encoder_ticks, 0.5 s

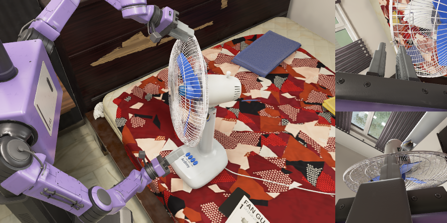R joints 36 12 79 56 -110 85 82, 537 -1 280, 90 33 27, -11 79 -61, 0. L joints 126 45 75 110 45 84 -67, 601 157 723, 78 2 -62, -58 38 -72, 22. Torso joints 835. Base. Camera 453 -767 1361, 4 68 -73, 99 -13 -6
2459,2185,2948,2688,794,3018,2979,0,3482,2564,2900,3296,2561,3003,1288,22,835,0,0,2048

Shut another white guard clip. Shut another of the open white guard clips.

2458,2172,2947,2665,796,3019,2996,1,3579,2540,2788,3299,2633,2922,608,22,836,0,0,2048
